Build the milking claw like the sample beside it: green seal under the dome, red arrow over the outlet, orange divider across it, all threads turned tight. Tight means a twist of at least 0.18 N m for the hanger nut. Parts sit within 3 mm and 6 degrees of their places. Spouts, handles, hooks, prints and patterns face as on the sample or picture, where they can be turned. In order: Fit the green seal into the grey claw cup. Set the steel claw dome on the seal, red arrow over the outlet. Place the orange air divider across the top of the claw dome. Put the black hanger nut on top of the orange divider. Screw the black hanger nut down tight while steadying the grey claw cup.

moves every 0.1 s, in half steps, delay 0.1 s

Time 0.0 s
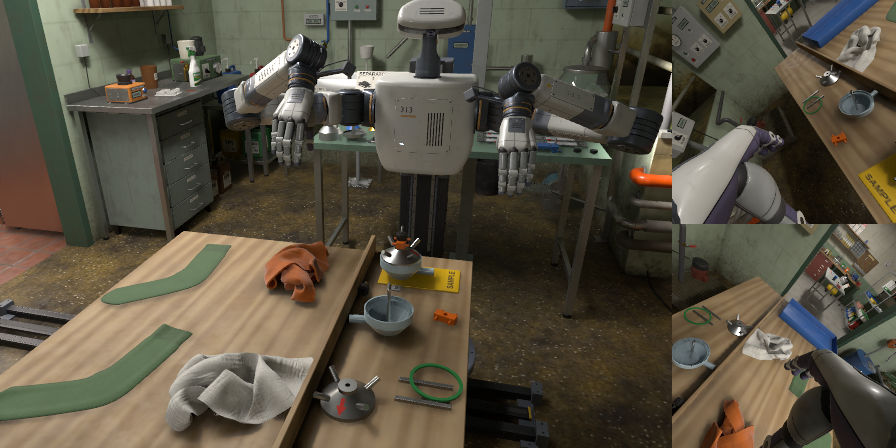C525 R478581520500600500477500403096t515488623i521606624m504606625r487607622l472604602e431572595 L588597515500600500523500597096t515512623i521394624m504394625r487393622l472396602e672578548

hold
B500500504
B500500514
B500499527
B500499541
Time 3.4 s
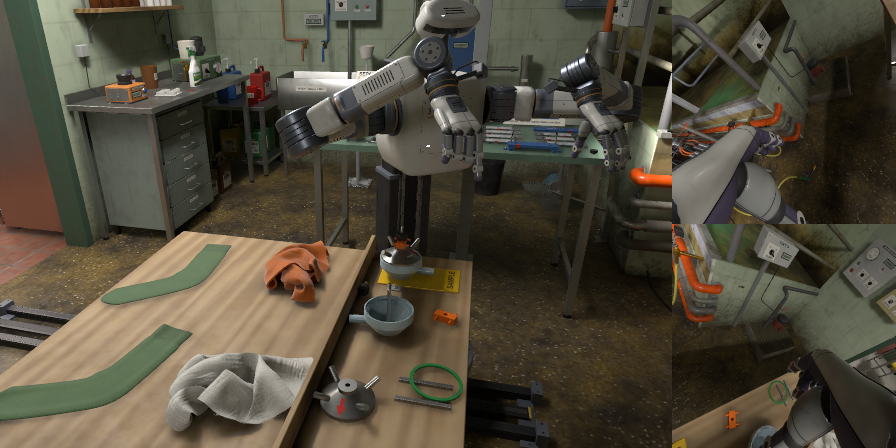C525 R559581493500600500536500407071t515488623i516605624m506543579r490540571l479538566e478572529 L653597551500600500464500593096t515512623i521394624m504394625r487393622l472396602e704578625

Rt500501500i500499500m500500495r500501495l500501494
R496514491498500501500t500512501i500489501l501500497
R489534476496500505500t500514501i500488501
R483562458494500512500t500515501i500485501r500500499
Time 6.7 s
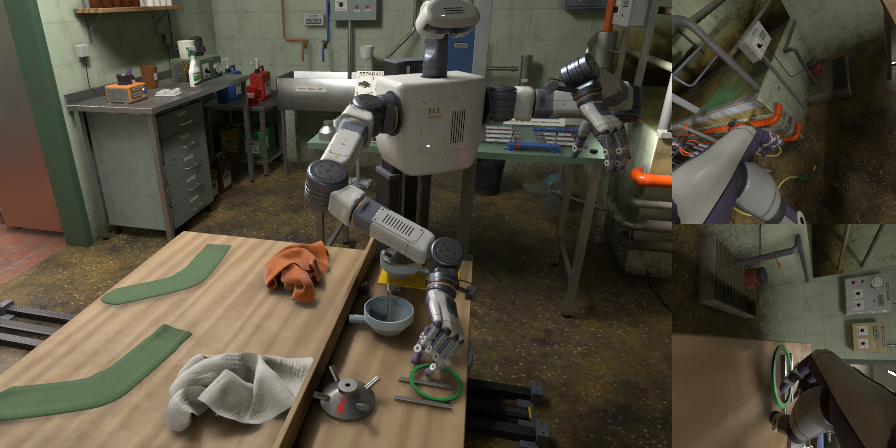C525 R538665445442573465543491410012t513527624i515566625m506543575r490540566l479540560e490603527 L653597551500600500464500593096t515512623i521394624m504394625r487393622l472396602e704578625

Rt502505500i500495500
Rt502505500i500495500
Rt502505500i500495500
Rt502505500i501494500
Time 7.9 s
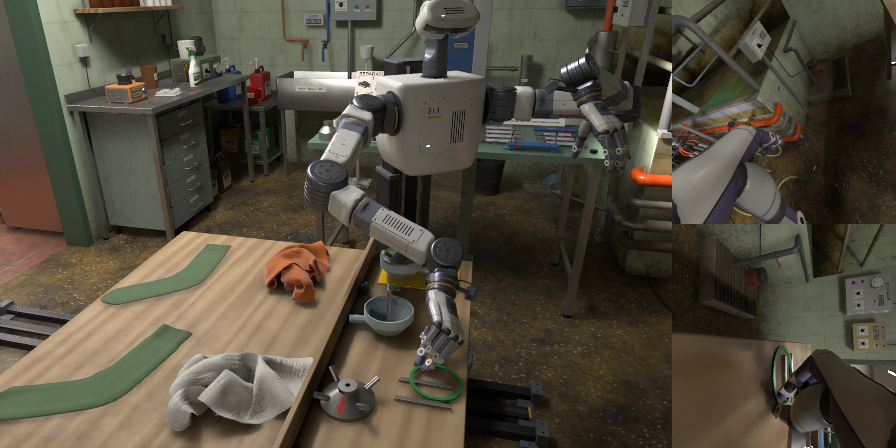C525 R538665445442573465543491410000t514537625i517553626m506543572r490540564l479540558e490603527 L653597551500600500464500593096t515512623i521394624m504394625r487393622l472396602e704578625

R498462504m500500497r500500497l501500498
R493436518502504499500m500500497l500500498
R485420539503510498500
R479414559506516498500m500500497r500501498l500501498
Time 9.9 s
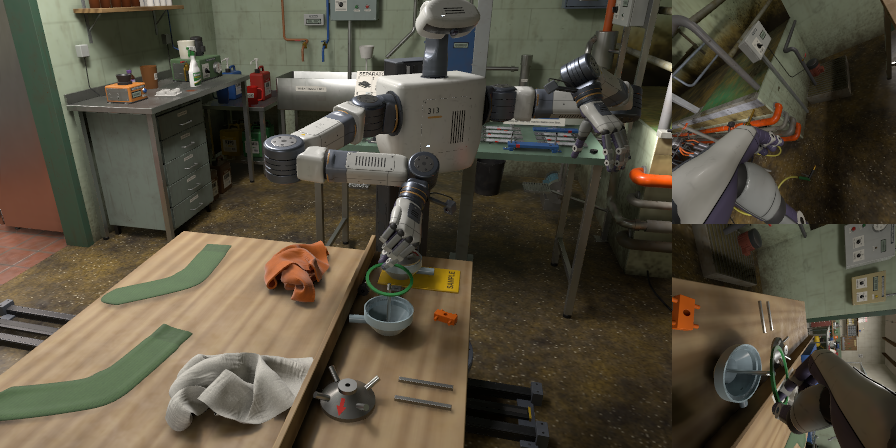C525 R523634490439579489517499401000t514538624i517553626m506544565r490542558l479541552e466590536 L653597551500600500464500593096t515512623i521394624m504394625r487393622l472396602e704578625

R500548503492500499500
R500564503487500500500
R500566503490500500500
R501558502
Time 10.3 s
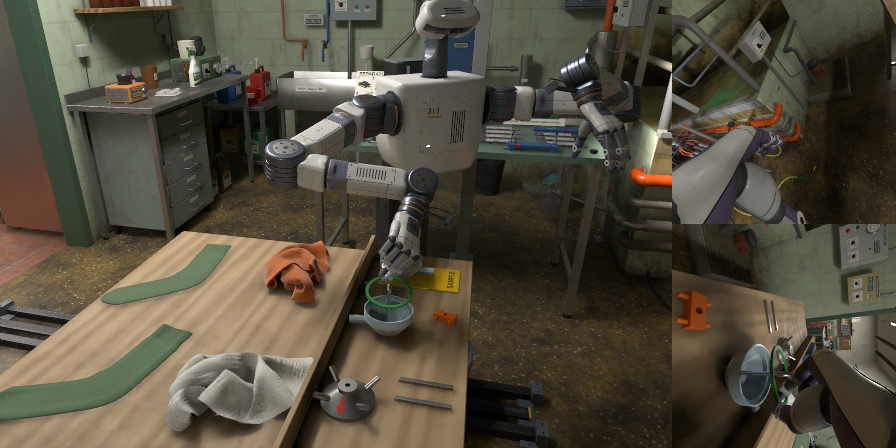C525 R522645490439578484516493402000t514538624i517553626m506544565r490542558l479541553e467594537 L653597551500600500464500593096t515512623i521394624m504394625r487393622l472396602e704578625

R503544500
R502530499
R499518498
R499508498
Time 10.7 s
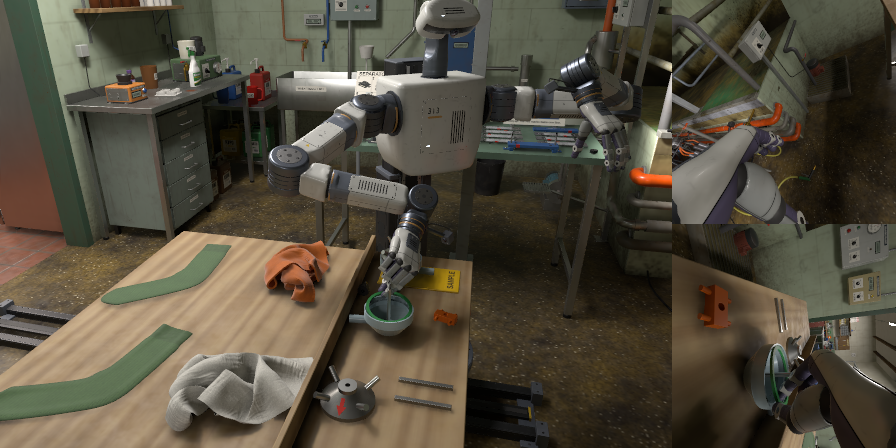C525 R523652490440578484517492402000t514538624i517553626m506544565r490542558l479541553e468597537 L653597551500600500464500593096t515512623i521394624m504394625r487393622l472396602e704578625

hold
hold
hold
hold
hold
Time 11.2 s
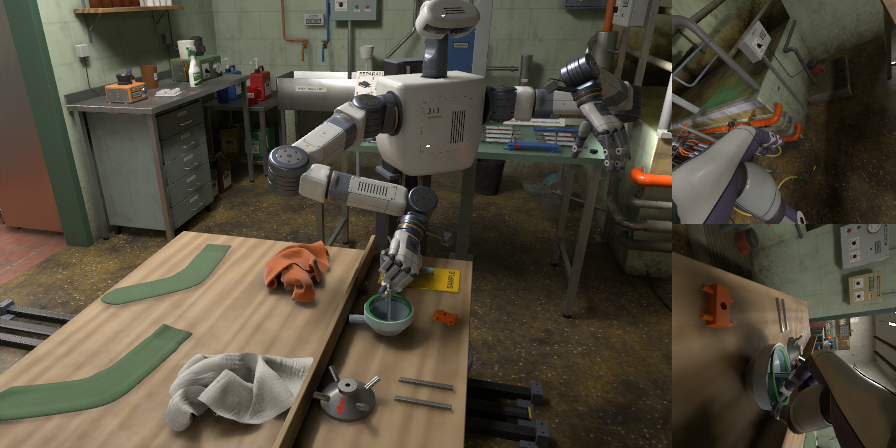C525 R523653490440578484517492402000t514537624i517553626m506544565r490542558l479541553e468597537 L653597551500600500464500593096t515512623i521394624m504394625r487393622l472396602e704578625

hold
R499500498498500501500
hold
R500500500
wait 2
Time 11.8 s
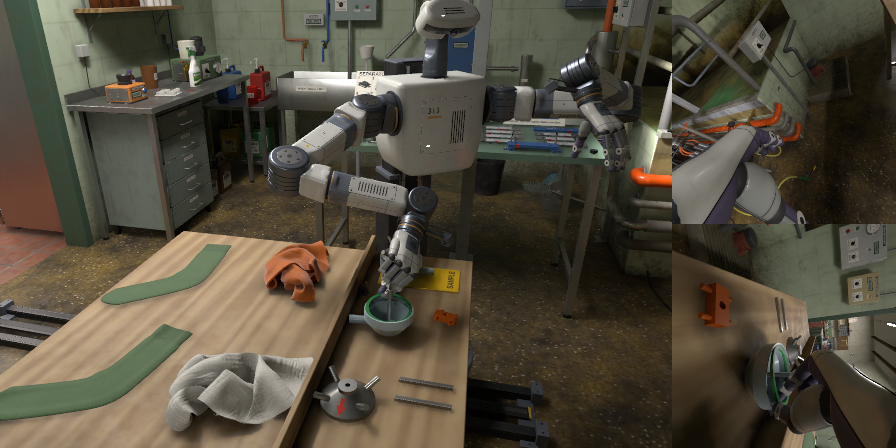C525 R522653490439578483517492402000t514537624i517553626m506544565r490542558l479541553e468597537 L653597551500600500464500593096t515512623i521394624m504394625r487393622l472396602e704578625

Rt501503499i500497499
Rt500499500i500499500
Rt500498500i500502500
Rt500496500i500504500
Rt500495500i499508499m500500502r500500502l500500501
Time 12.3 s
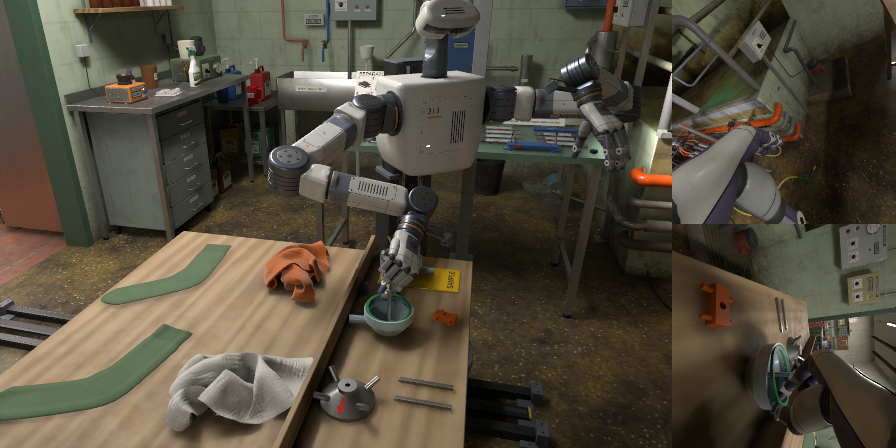C525 R523653490439578483517492402000t514535624i517554626m506544565r490542558l479541553e468597537 L653597551500600500464500593096t515512623i521394624m504394625r487393622l472396602e704578625

Rt501496500m500499505r500498503l500499504
Rt501499500i499504500m500499505r500497504
Rt501501500m500501504r500498503l500500503
Rm500500502l500500502
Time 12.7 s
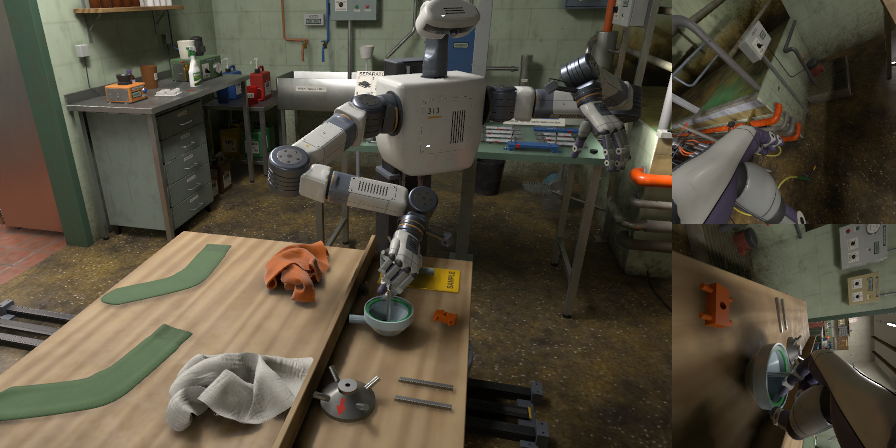C525 R523653490439578483517492402006t514532624i516562625m506543570r490539562l478540557e468597537 L653597551500600500464500593096t515512623i521394624m504394625r487393622l472396602e704578625

Ri500499500m500500502r500500502
R501488502m500499503
R507464502m500500502l501500501
R508442501500500497500r500501501
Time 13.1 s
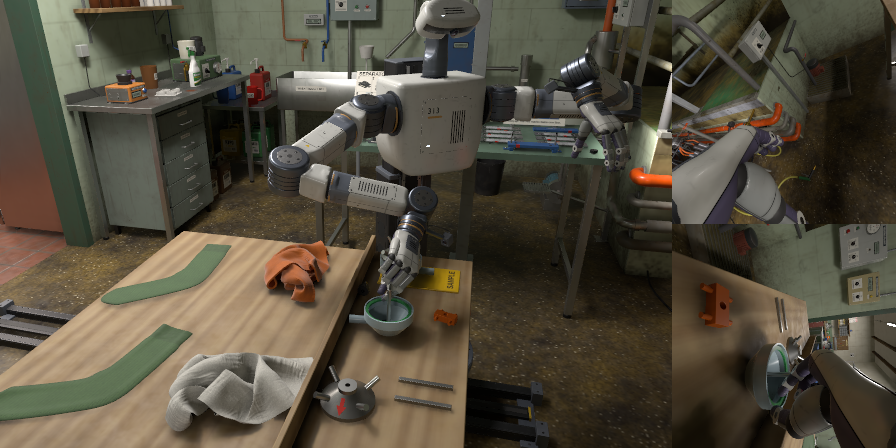C525 R523651490439578483517492402004t515533624i516561626m506543573r490539564l478540558e468596536 L653597551500600500464500593096t515512623i521394624m504394625r487393622l472396602e704578625

R510430500m500500501r500501501l501499501
R501424482503504490500r500501501
R484422449506508478500
R465434418508510468500
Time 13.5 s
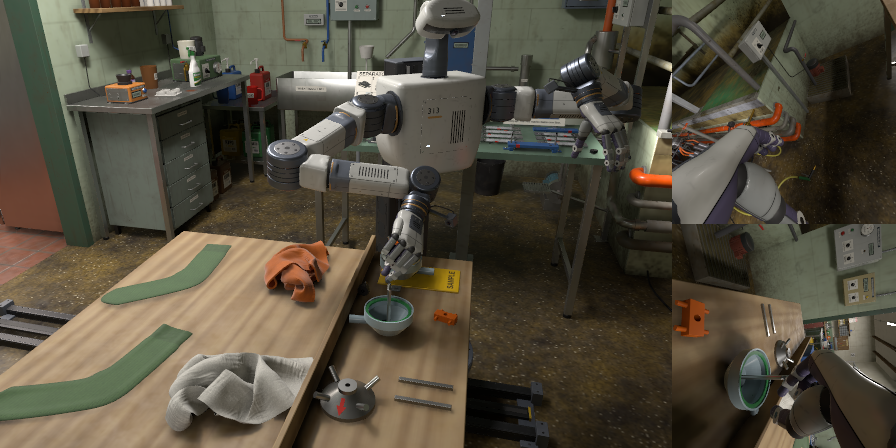C525 R524637488443581485515492401004t515533624i516561626m506543574r490540565l479539559e465590537 L653597551500600500464500593096t515512623i521394624m504394625r487393622l472396602e704578625

R455454401509510466500r500500501
R458480409507508470500
R470502432503506480500
R484510459500502490500
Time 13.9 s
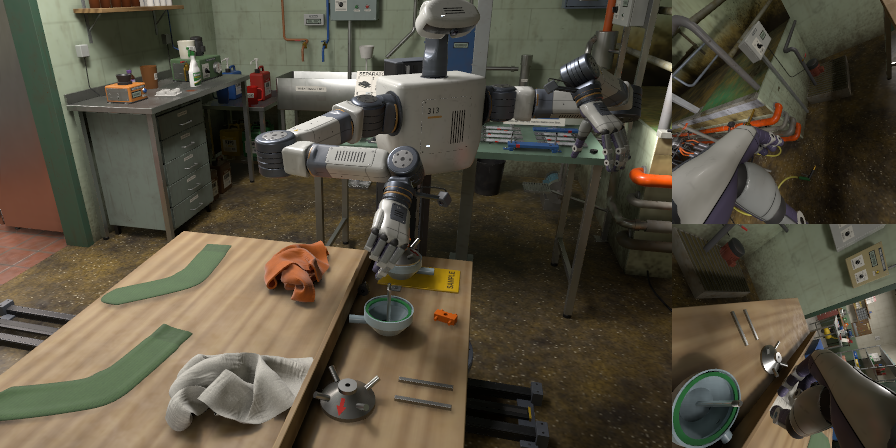C525 R516629470461592493507495400004t515533624i516561626m506543574r490540566l479539559e461587540 L653597551500600500464500593096t515512623i521394624m504394625r487393622l472396602e704578625

R494508482499500496500
hold
hold
hold
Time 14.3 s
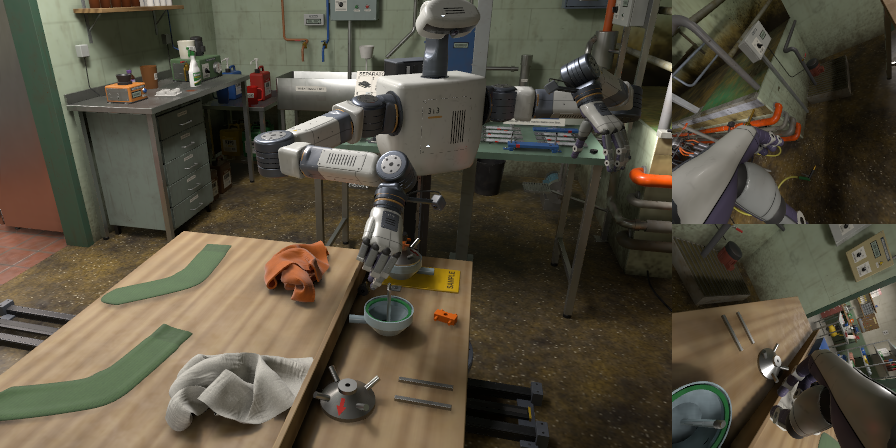C525 R515630467464593493506495400004t515533624i516561626m506543574r490540566l479539559e461587540 L653597551500600500464500593096t515512623i521394624m504394625r487393622l472396602e704578625

hold
Rt500495501i500507501m500500504
Rt500482503i500520503m499505523
Rt500467501i503532501m498528543
Rt500463498i507534498m497548543
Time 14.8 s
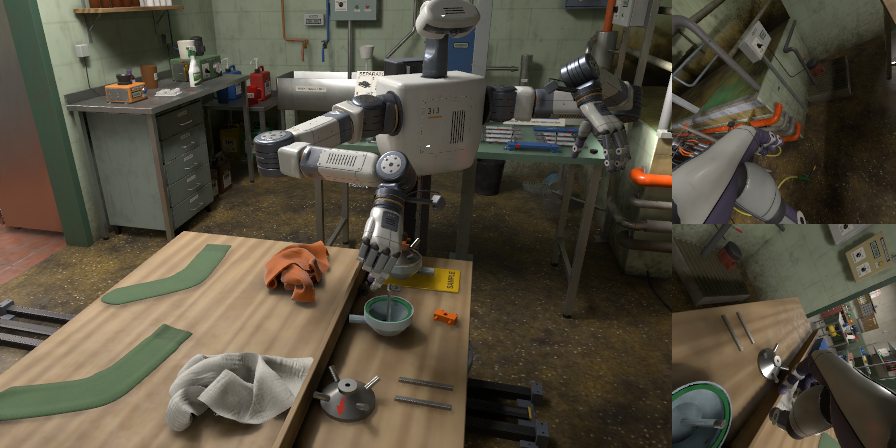C525 R515631467464593493506495400023t515522627i516575628m507545590r490540566l479539559e461587540 L653597551500600500464500593096t515512623i521394624m504394625r487393622l472396602e704578625

Rt500472496i507525496m498551526
Ri505514497m503536508
Rm503520500
hold
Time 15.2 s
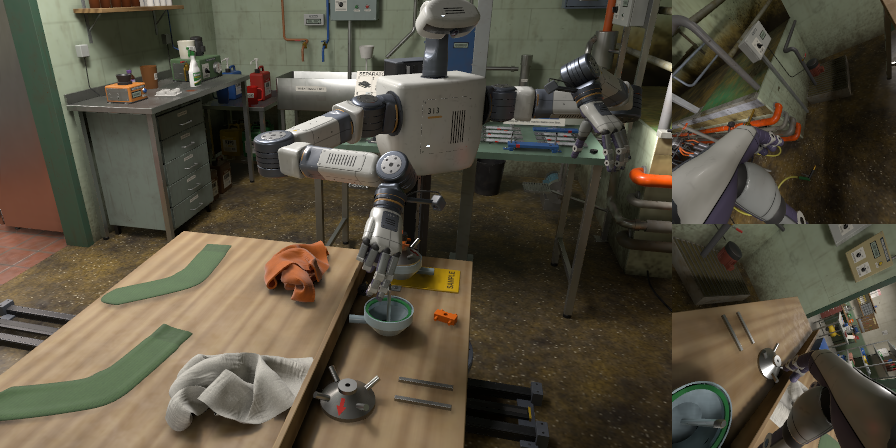C525 R515631467464593493506495400096t515489623i523605624m505600626r490540566l479539559e461587540 L653597551500600500464500593096t515512623i521394624m504394625r487393622l472396602e704578625

R499500496t500505501i500492501m501494499
R492506476500502497500t500511501i500488501m500488500
R484512449501502492500t500515501i500488500m500487500
R473520422504504482500m500494500
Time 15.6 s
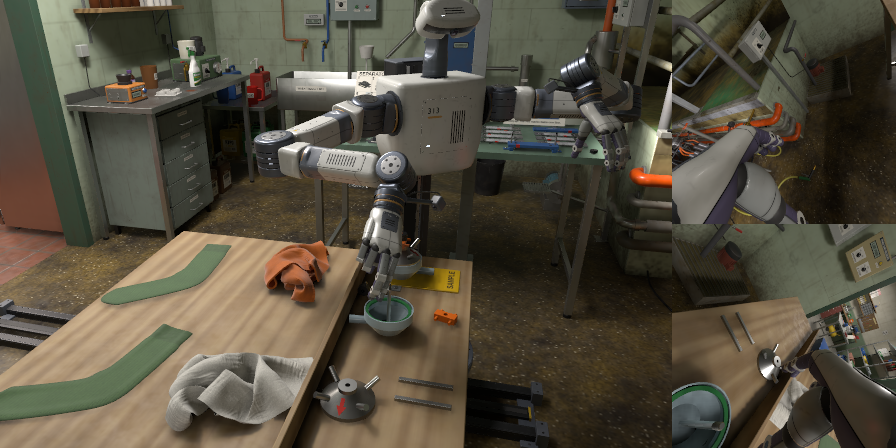C525 R514631464465594494505495400084t515496624i523595627m506596625r490540566l479539559e462588539 L653597551500600500464500593096t515512623i521394624m504394625r487393622l472396602e704578625

R466524400503508475500t500505500m500495500
R462528391504510469500t500502500i500499500
R460530389503510468500i500497500
R463532392501508469500
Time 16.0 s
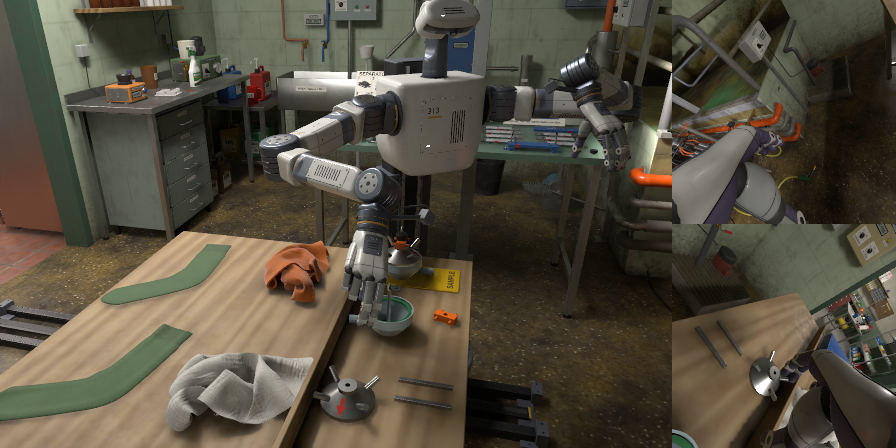C525 R508637444483598499499498400071t515504624i523591625m506590625r490540566l479539559e468590535 L653597551500600500464500593096t515512623i521394624m504394625r487393622l472396602e704578625

R466532400501506474500
R473532422501506482500
R483526448499504488500
R493516475
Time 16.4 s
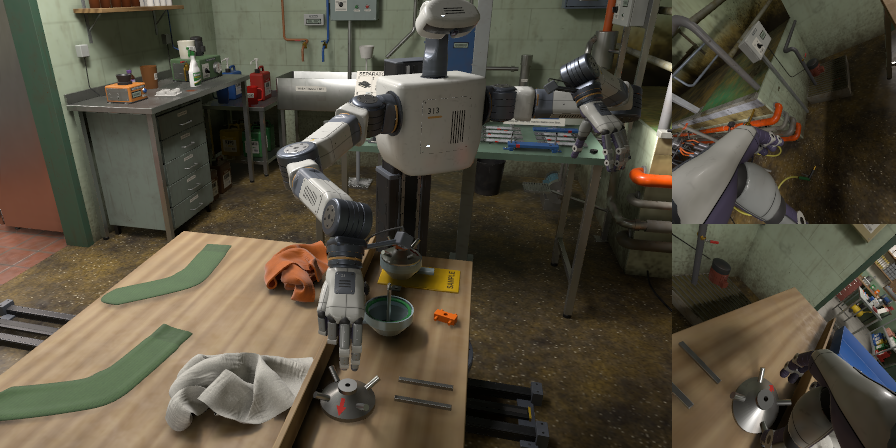C525 R502643426499600501495501400070t515504624i523589625m506589625r490540566l479539559e480593529 L653597551500600500464500593096t515512623i521394624m504394625r487393622l472396602e704578625

hold
R500500500
hold
hold
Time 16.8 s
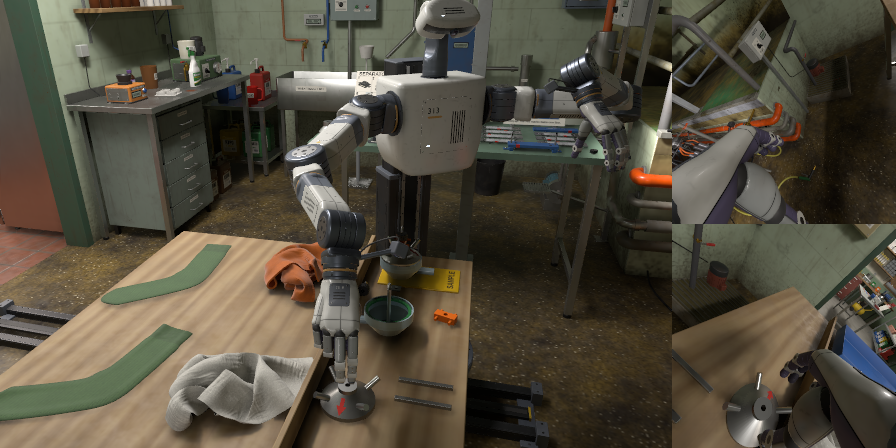C525 R502645424500600500494500400070t515504624i523589625m506589625r490540566l479539559e480593528 L653597551500600500464500593096t515512623i521394624m504394625r487393622l472396602e704578625

R500520500t500505500i500494500m500495500
R498538501
R498552501i500494500m500495500
R500552500t500504500i500495500m500495500
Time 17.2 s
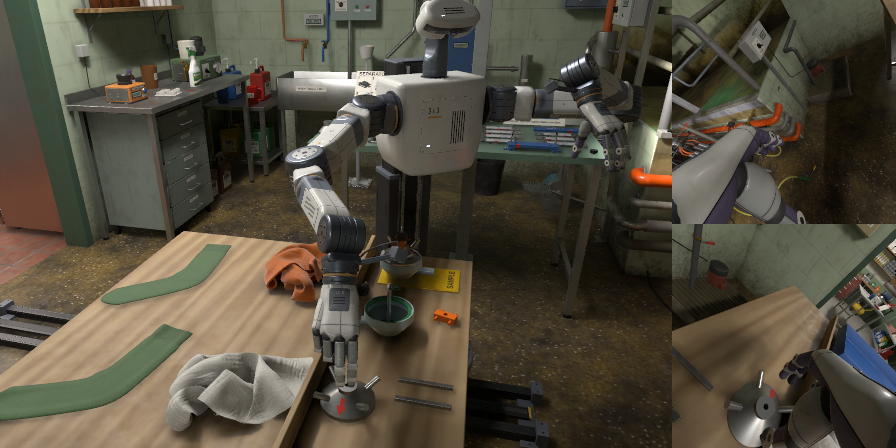C525 R502649424500600500494500400061t515508624i523584625m506585625r490540566l479539559e481596528 L653597551500600500464500593096t515512623i521394624m504394625r487393622l472396602e704578625

R500546500t500504500i500495500m500495500
R500534500t500504500i500495500m500495500
R500518500t500504500i500495500m500495500
Rt500504500i500496500m500495500
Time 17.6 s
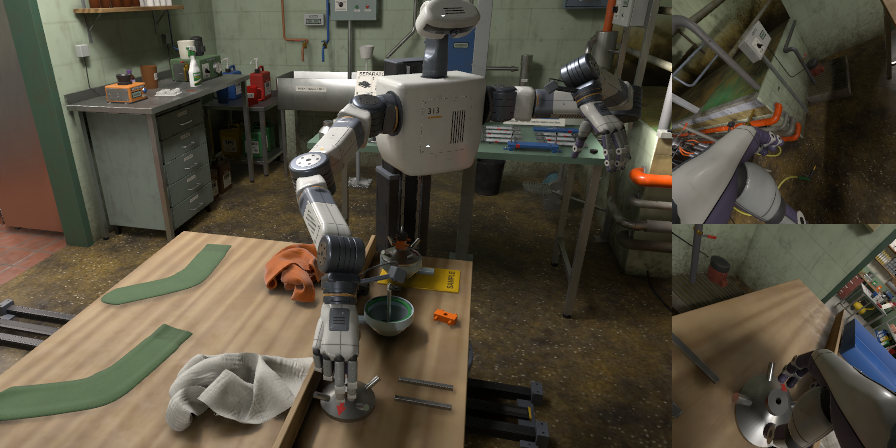C525 R502658424500600500494500400051t515513624i523578625m506579625r490540566l479539559e483599528 L653597551500600500464500593096t515512623i521394624m504394625r487393622l472396602e704578625

R500500500t500504500i500496500m500495500
Rt500504500i500496500m500495500
Rt500504500i500496500m500495500
Rt500504500i500496500m500496500
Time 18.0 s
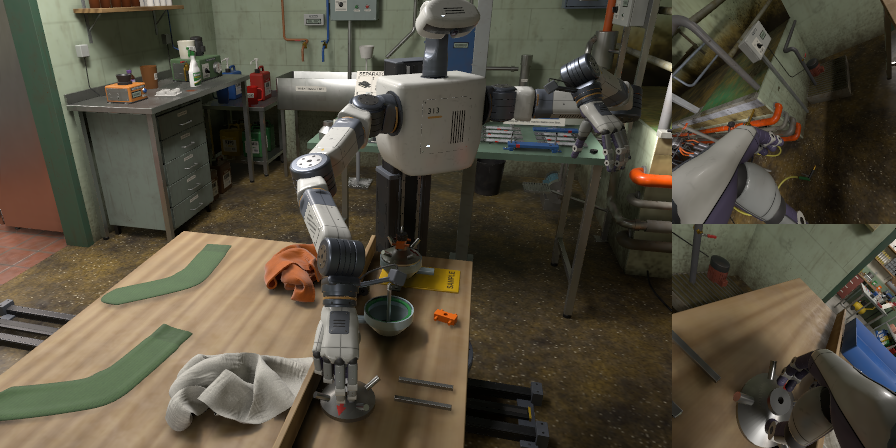C525 R502658424500600500494500400040t515517624i523573625m506573625r490540566l479539559e483599528 L653597551500600500464500593096t515512623i521394624m504394625r487393622l472396602e704578625

Rt500505500i500496500m500495500
Rt500505500i500496500m500501500
Rt500505500i500496500m500501500
Rt500505500i500496500
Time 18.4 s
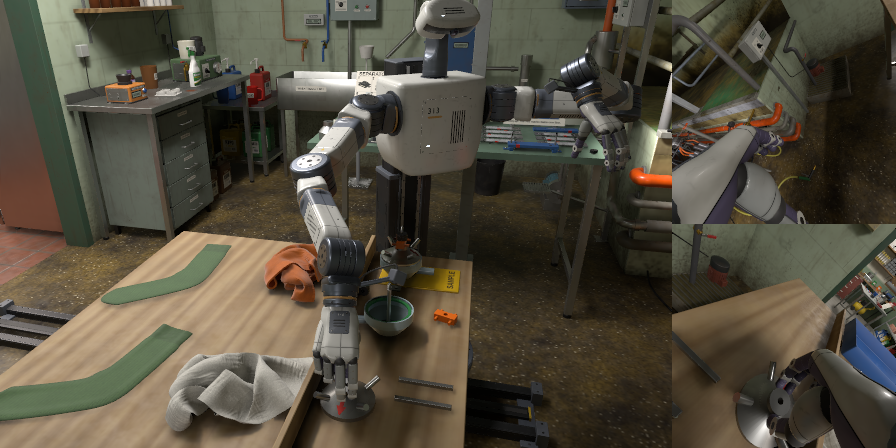C525 R502658424500600500494500400032t515522625i523568625m506570625r490540566l479539559e483599528 L653597551500600500464500593096t515512623i521394624m504394625r487393622l472396602e704578625

Rt500504499i500499500m500498500
Rt501510498i500496499m500494499r500501498l500500498
Rt502517496i499493498m500491498r500500497
Rt502519495i499491497m500491497r500500497l501500497
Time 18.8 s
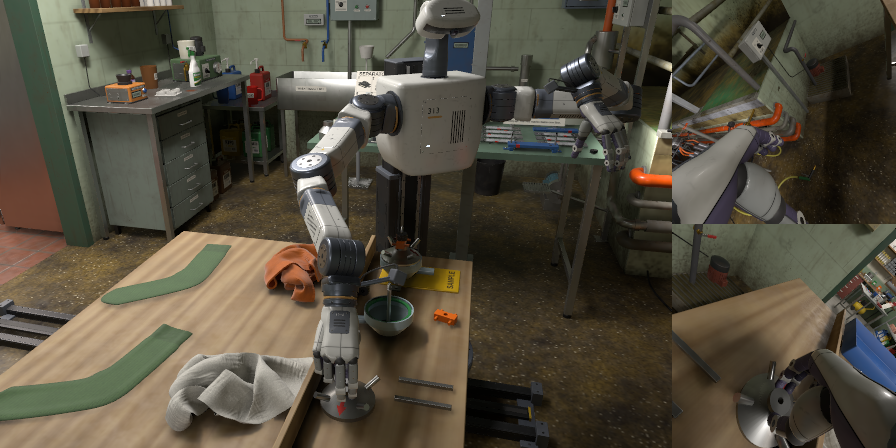C525 R502658424500600500494500400029t515524624i524567625m506570625r490540565l479539558e483599528 L653597551500600500464500593096t515512623i521394624m504394625r487393622l472396602e704578625

Rt502520495i499490498m500490497r500500497
R501488502501502502500r500500497l501501497
R502464506501506502500r500500497
R509438521502520499500i498489497r500500497l500500498
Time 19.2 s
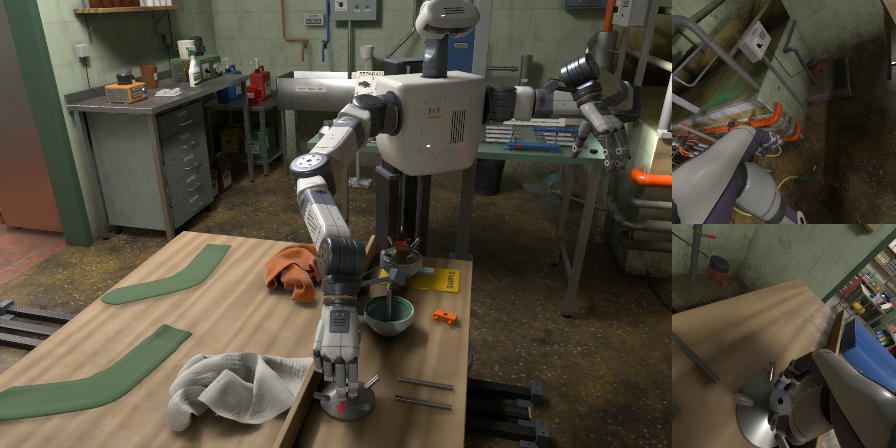C525 R502657424499600500493500400027t515526624i524567626m507567625r490540561l479540555e482598529 L653597551500600500464500593096t515512623i521394624m504394625r487393622l472396602e704578625

R519418548502540499500t502521494i498488496r500501497l500500498
R528416569500558500500l500500498
R530424575498570501500r500501498l500501498
R532438574500574500500r500501498
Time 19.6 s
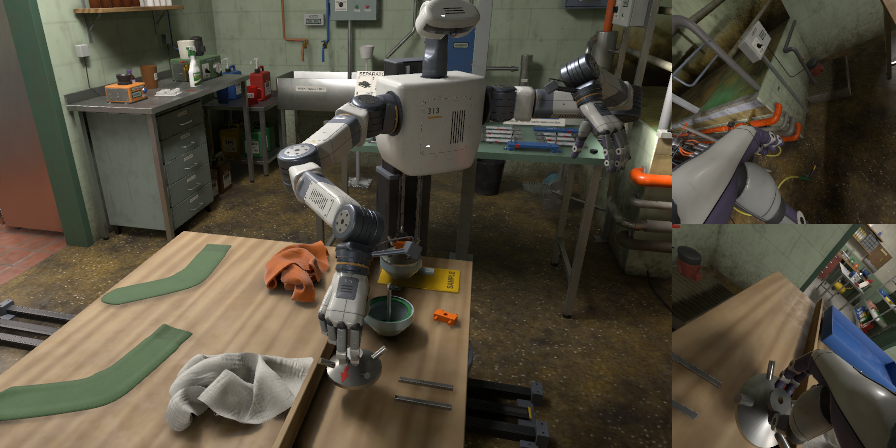C525 R506642435500600500464500407026t514526624i524567625m507567625r490541558l479540553e474591531 L653597551500600500464500593096t515512623i521394624m504394625r487393622l472396602e704578625

R532446574500576500500
R533450576500576500500
R532452578502576499500t504521493r499501499l500501499
R534458577503568500500e531480484
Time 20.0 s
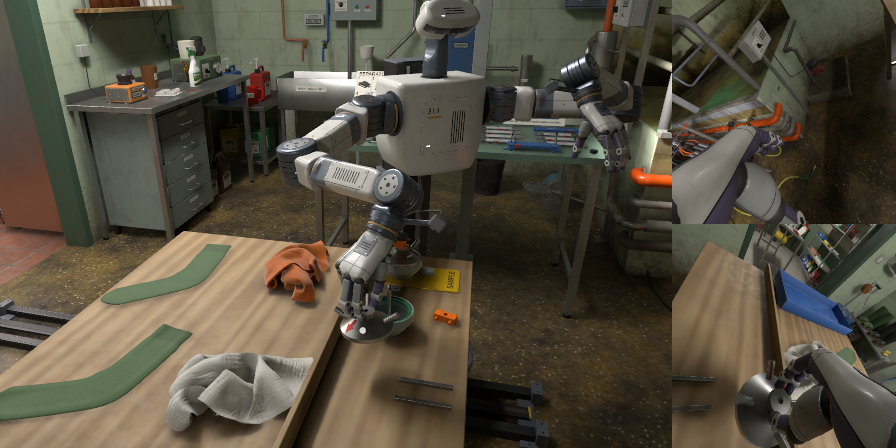C525 R512631450500600499421499439026t514526624i524567625m507567625r490541557l479541552e478589529 L653597551500600500464500593096t515512623i521394624m504394625r487393622l472396602e704578625

R532466574503558500500e525468486
R532470571503550500500e516440488
R533476576503540500500
R535486589503530500500e501418502
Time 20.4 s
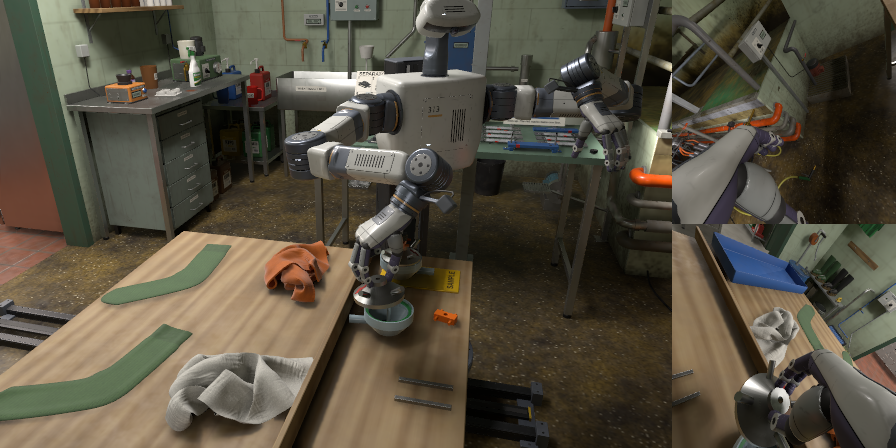C525 R518625465500600499403499474026t516526624i524567625m507567625r490542556l478542551e481579527 L653597551500600500464500593096t515512623i521394624m504394625r487393622l472396602e704579625

R532502581502518499500e502428503
R520522555e502456503
R511528527e503486500
R504516509e506494498
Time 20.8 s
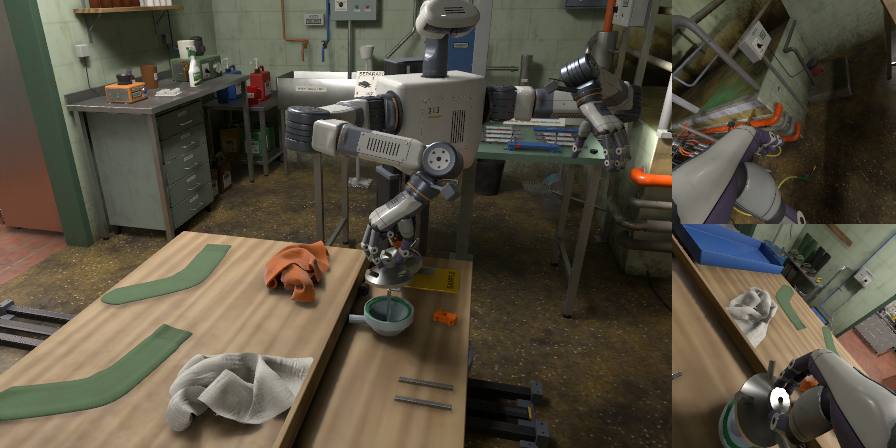C525 R524627479499600499401499485026t516526624i524567625m507567625r490542556l478542551e481569528 L653597552500600500464500593096t515512623i521394624m504394625r487393622l472396602e704578625

R501504502503500500500e502500499
Re500502500
hold
hold
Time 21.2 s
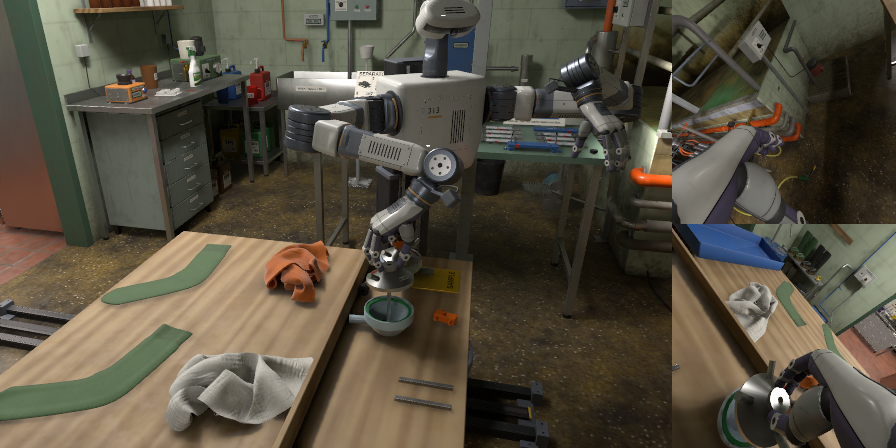C525 R524628479499600500401499485026t516526624i524567625m507567625r490542556l478542551e481570528 L653597551500600500464500593096t515512623i521394624m504394625r487393622l472396602e704578625

R504514499505502504500e520492493
R507530500510504510500e533492487
R506536498509502508500e537488486
R504530499505500506500e522490493
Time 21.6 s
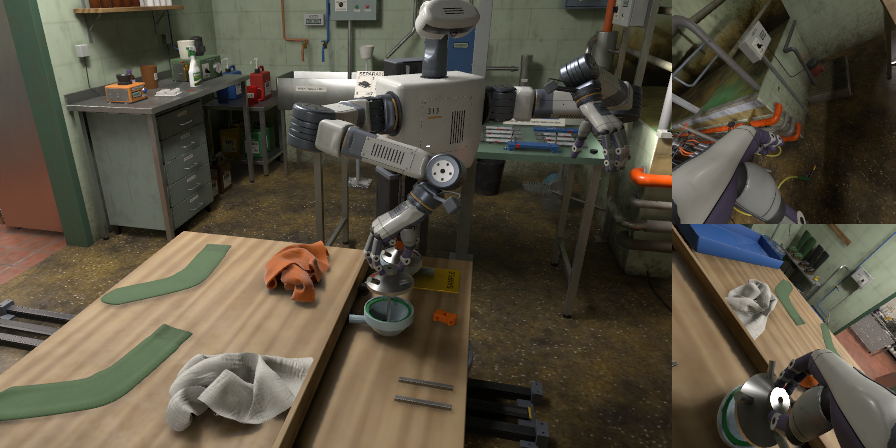C525 R525632479495600504401496486026t516526624i524567625m507567625r490542556l478542551e486568526 L653597551500600500464500593096t515512623i521394624m504394625r487393622l472396602e704578625

R500516500501500502500t502520494i498487496r500501500e510494497
Re504494499
hold
hold
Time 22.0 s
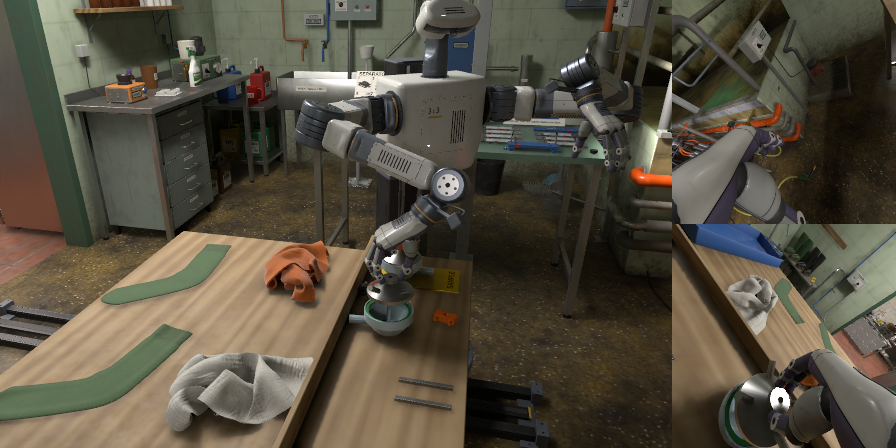C525 R524635479494600506401495486026t516526624i524567625m507567625r490543556l478542551e487567525 L653597551500600500464500593096t515512623i521394624m504394625r487393622l472396602e704578625

hold
hold
R500502500
R500504500e509490498
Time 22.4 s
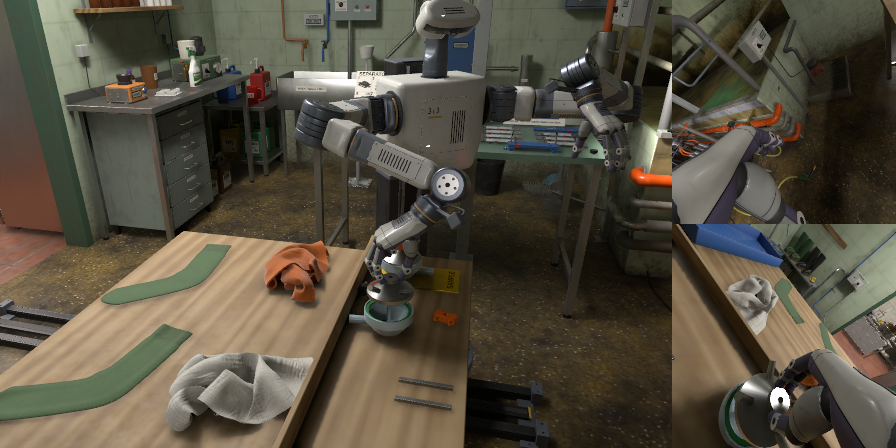C525 R525635479494600506401495486026t516526624i524567625m507567625r490543556l478542551e488567525 L653597551500600500464500593096t515512623i521394624m504394625r487393622l472396602e704578625

R501506502e507488500
R501504502e507488500
R500508503
R498508501
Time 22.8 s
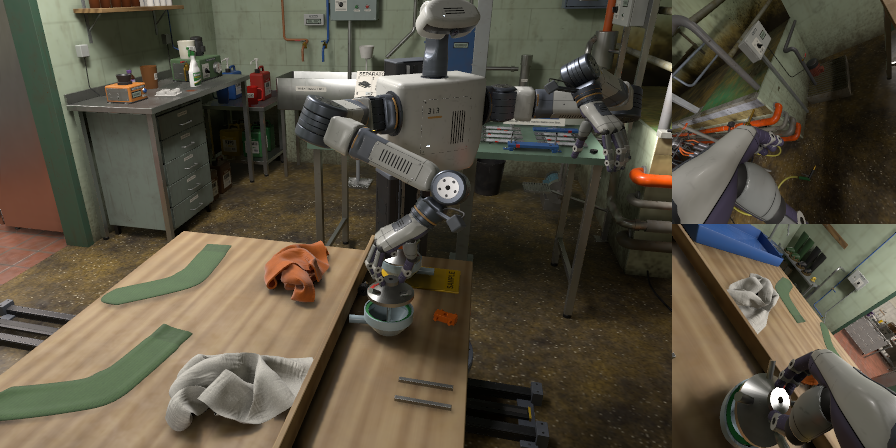C525 R525637479494600505401495486026t515526624i524567625m507567625r490543556l478542551e489565525 L653597551500600500464500593096t515512623i521394624m504394625r487393622l472396602e704578625

R500512500
R499498498
hold
hold
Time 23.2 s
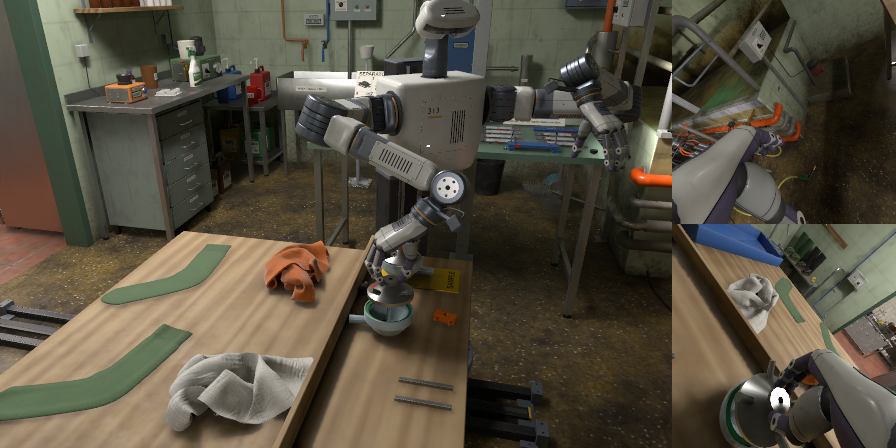C525 R525637479494600506401495486026t515526624i524567625m506567625r490543556l478542551e489565525 L653597551500600500464500593096t515512623i521394624m504394625r487393622l472396602e704578625

hold
hold
hold
R500496500501502502500
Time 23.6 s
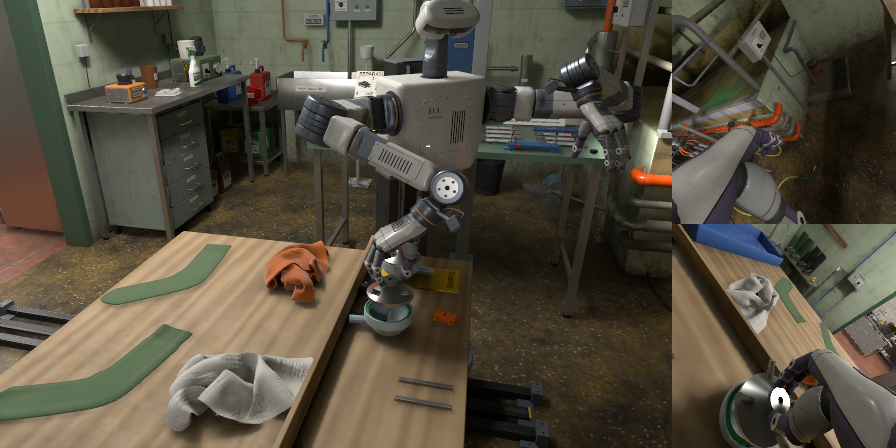C525 R525637479494600506401495486026t515526624i524567625m506568625r490543556l478542551e489565525 L653597551500600500464500593096t515512623i521394624m504394625r487393622l472396602e704578625

R500494500
R501492502
R501492502
hold
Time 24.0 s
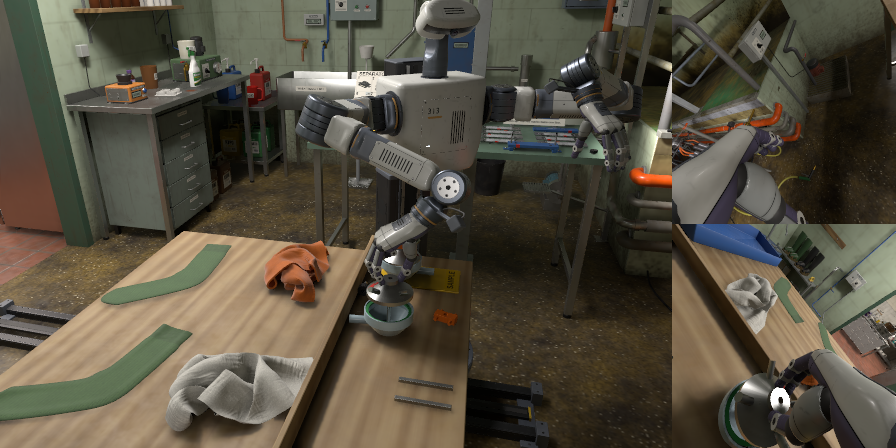C525 R525636479494600506401494487026t515526624i524567625m506567625r490543556l478542551e489565525 L653597551500600500464500593096t515512623i521394624m504394625r487393622l472396602e704578625

R500496500
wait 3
R500500500
R500504500500502500500
R500508500
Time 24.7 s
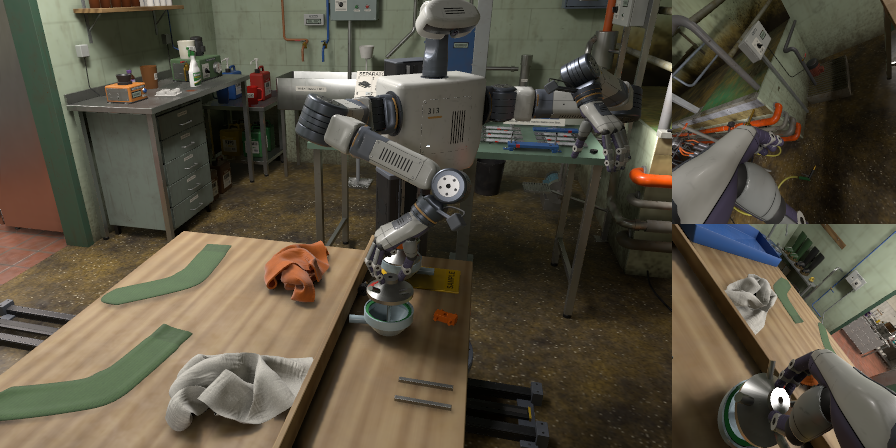C525 R525636479494600506401494487026t515526624i524567625m506567625r490543556l478542551e489565525 L653597551500600500464500593096t515512623i521394624m504394625r487393622l472396602e704578625

R500510500500502500500
R498510501
R498510501t503520495i498486496
R500510500
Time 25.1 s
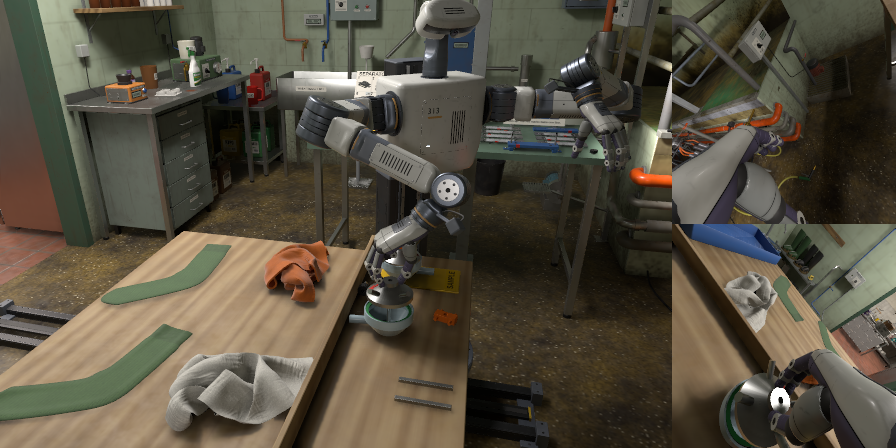C525 R524638479494600506401494488026t515526624i524567625m506567625r490543556l478542551e489566525 L653597551500600500464500593096t515512623i521394624m504394625r487393622l472396602e704578625

R500510500
R500510500
R500510500
R500510500
